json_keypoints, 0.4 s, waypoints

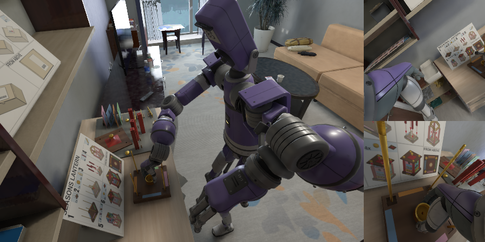R 472 86 52, -2 24 -97, 61 -77 -20, 43, tips 14 17 124, 24 75 125, 6 75 125, -11 43 56. L 300 500 463, 0 0 -100, -100 0 0, 96, tips 15 12 123, 21 -106 124, 4 -106 125, -13 -107 122. Base. Camera 414 689 893, -15 -76 -63, -97 23 -4
{"right": {"points": [474.7, 57.0, 168.5, 452.9, 110.0, 58.4, 491.1, 61.4, 45.6], "thumb": [14.1, 16.8, 124.1], "index": [23.5, 75.2, 125.0], "middle": [6.1, 74.6, 124.7], "ring": [-10.8, 43.1, 56.0]}, "left": {"points": [299.8, 499.7, 582.7, 242.0, 500.0, 462.6, 358.0, 499.9, 462.9], "thumb": [15.0, 12.0, 123.1], "index": [21.1, -105.7, 124.2], "middle": [4.0, -106.2, 125.3], "ring": [-12.5, -106.9, 121.5]}, "base": [0.0, 0.0, 0.000]}

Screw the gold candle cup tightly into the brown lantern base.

{"right": {"points": [487.5, 60.3, 168.8, 444.1, 103.1, 59.6, 503.7, 68.3, 45.1], "thumb": [14.6, 12.4, 124.1], "index": [23.5, 80.5, 125.0], "middle": [6.1, 80.0, 124.7], "ring": [-10.8, 42.2, 58.0]}, "left": {"points": [300.1, 499.8, 582.6, 242.3, 500.1, 462.5, 358.3, 500.0, 462.7]}}
